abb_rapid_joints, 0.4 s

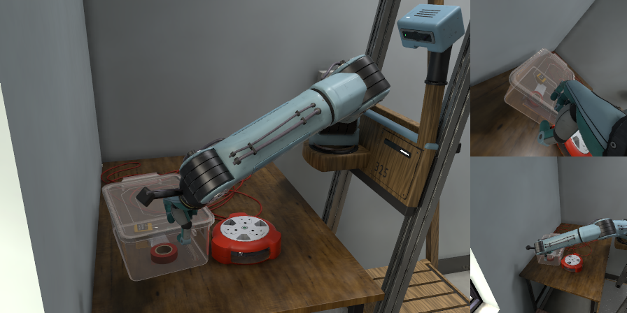R joints -74 63 -56 74 5 78 108, 764 291 864, 3 -16 -99, 20 -97 16, 31, tips 16 15 107, 16 78 108, 6 44 75, -10 40 66, -22 39 59. Torso joints 530. Camera 841 1134 1367, -22 -90 -37, -97 24 0
MoveAbsJ [-73.8,63.0,-56.0,74.2,4.9,78.1,107.6], vmax, fine, tool0;
g_MoveTo 30.7;
Set_thumb [15.9,15.2,107.2];
Set_index [15.8,78.3,107.7];
Set_middle [6.1,43.5,74.6];
Set_ring [-9.9,40.1,66.1];
Set_little [-21.6,39.2,59.1];
Set_torso [530.3];

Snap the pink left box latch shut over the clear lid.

MoveAbsJ [-73.8,63.4,-55.8,74.7,5.0,77.4,107.7], vmax, fine, tool0;
g_MoveTo 28.5;
Set_thumb [15.9,17.2,106.2];
Set_index [15.9,76.2,107.2];
Set_middle [6.1,43.3,74.8];
Set_ring [-10.0,40.2,65.5];
Set_little [-21.4,39.2,58.6];
